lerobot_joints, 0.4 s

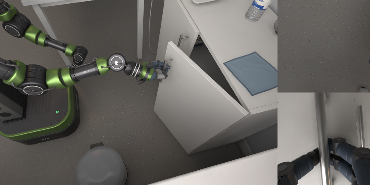R joints 1 22 80 -46 -40 -57, 816 -260 682, 91 19 -38, -20 98 0, 0, tips 0 0 142, 12 2 145, -12 2 145. L joints -25 2 67 11 -94 23, 384 71 304, 22 0 -97, -97 0 -22, 126, tips 0 75 145, 12 -74 147, -12 -74 147. Torso joints 329. Camera 571 -687 1304, 12 47 -87, 97 -24 1
{"right_j1.pos": 1.3, "right_j2.pos": 21.8, "right_j3.pos": 79.6, "right_j4.pos": -46.3, "right_j5.pos": -40.1, "right_j6.pos": -56.8, "right_grip.pos": 0, "right_thumb_x.pos": 0.0, "right_thumb_y.pos": 0.3, "right_thumb_z.pos": 142.0, "right_index_x.pos": 11.5, "right_index_y.pos": 1.8, "right_index_z.pos": 144.6, "right_middle_x.pos": -11.5, "right_middle_y.pos": 1.7, "right_middle_z.pos": 144.5, "left_j1.pos": -25.0, "left_j2.pos": 1.7, "left_j3.pos": 67.2, "left_j4.pos": 11.1, "left_j5.pos": -93.6, "left_j6.pos": 23.2, "left_grip.pos": 100, "left_thumb_x.pos": 0.0, "left_thumb_y.pos": 75.2, "left_thumb_z.pos": 145.4, "left_index_x.pos": 11.5, "left_index_y.pos": -74.1, "left_index_z.pos": 146.5, "left_middle_x.pos": -11.5, "left_middle_y.pos": -74.1, "left_middle_z.pos": 146.5, "t1.pos": 328.8}

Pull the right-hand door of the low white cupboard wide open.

{"right_j1.pos": 11.1, "right_j2.pos": 8.9, "right_j3.pos": 97.5, "right_j4.pos": -28.1, "right_j5.pos": -37.0, "right_j6.pos": -76.0, "right_grip.pos": 0, "right_thumb_x.pos": 0.0, "right_thumb_y.pos": 19.8, "right_thumb_z.pos": 129.1, "right_index_x.pos": 11.5, "right_index_y.pos": -14.5, "right_index_z.pos": 136.0, "right_middle_x.pos": -11.5, "right_middle_y.pos": -14.4, "right_middle_z.pos": 135.6, "left_j1.pos": -25.0, "left_j2.pos": 1.8, "left_j3.pos": 67.1, "left_j4.pos": 11.1, "left_j5.pos": -93.5, "left_j6.pos": 23.2, "left_grip.pos": 100, "left_thumb_x.pos": 0.0, "left_thumb_y.pos": 75.2, "left_thumb_z.pos": 145.4, "left_index_x.pos": 11.5, "left_index_y.pos": -74.1, "left_index_z.pos": 146.5, "left_middle_x.pos": -11.5, "left_middle_y.pos": -74.1, "left_middle_z.pos": 146.5, "t1.pos": 328.8}
